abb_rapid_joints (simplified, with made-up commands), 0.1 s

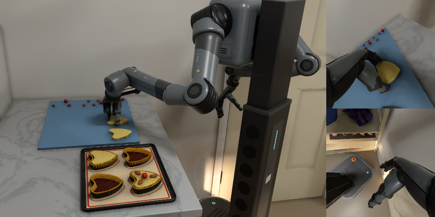R joints -55 11 -25 136 1 -76 1, 152 -183 782, -54 4 -84, 83 20 -52, 96, tips 17 -13 122, 29 106 123, 6 107 125, -18 107 121. L joints -31 37 10 123 55 -59 -27, 377 387 848, -1 0 -100, -90 44 1, 74, tips 17 -3 124, 28 -95 125, 6 -92 125, -13 -40 62. Torso joints 728. Base. Camera -616 1225 1432, 60 -70 -38, -75 -67 4
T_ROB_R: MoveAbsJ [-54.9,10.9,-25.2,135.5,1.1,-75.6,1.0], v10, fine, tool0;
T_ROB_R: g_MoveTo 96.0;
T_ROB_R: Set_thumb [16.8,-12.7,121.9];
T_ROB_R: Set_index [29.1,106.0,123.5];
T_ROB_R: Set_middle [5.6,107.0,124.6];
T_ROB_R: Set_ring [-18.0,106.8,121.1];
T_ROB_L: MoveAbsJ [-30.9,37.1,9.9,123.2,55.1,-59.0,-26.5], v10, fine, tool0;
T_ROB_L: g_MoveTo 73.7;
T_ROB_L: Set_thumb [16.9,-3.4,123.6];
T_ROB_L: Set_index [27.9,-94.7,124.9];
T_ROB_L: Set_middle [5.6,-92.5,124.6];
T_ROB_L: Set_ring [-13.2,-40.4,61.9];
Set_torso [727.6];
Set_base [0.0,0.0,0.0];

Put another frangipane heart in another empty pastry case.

T_ROB_L: MoveAbsJ [-31.1,37.4,10.3,123.8,55.3,-59.5,-26.1], v30, fine, tool0;
T_ROB_L: g_MoveTo 58.3;
T_ROB_L: Set_thumb [17.5,-9.2,124.3];
T_ROB_L: Set_index [27.9,-91.5,125.6];
T_ROB_L: Set_middle [5.6,-89.8,124.5];
T_ROB_L: Set_ring [-13.2,-40.4,61.6];
